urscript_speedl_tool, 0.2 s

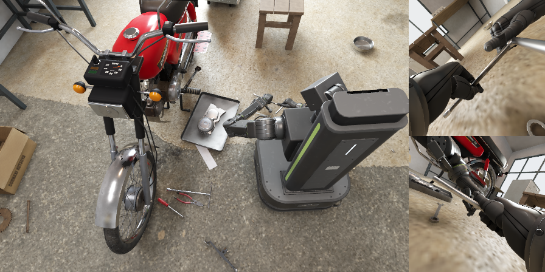R 411 1510 1021, -64 74 22, -52 -62 59, 0, tips 54 81 66, 19 39 47, 4 37 45, -11 36 39, -25 38 43. L 345 1512 1062, 20 95 22, -55 30 -78, 0, tips 8 -45 99, 16 -35 101, 5 -38 56, -8 -34 51, -18 -34 46. Base. Camera 1551, -7 88 47, 100 7 0

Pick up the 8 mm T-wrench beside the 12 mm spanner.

speedl(in_tool([0.026, 0.065, -0.083, -0.22, 0.03, -0.05]), a=5) # right
rq_move(255) # right
set_thumb([0.000, 0.000, 0.000]) # right
set_index([0.000, 0.000, 0.000]) # right
set_middle([0.000, 0.000, 0.000]) # right
set_ring([0.000, 0.000, 0.000]) # right
set_little([0.000, 0.000, 0.000]) # right
speedl(in_tool([0.011, -0.042, -0.122, 0.05, -0.25, 0.07]), a=5) # left
rq_move(255) # left
set_thumb([0.000, 0.000, 0.000]) # left
set_index([-0.003, -0.008, 0.014]) # left
set_middle([0.000, -0.003, -0.005]) # left
set_ring([0.000, 0.000, -0.005]) # left
set_little([-0.001, -0.002, -0.009]) # left
set_base([0.000, 0.000, 0.00])
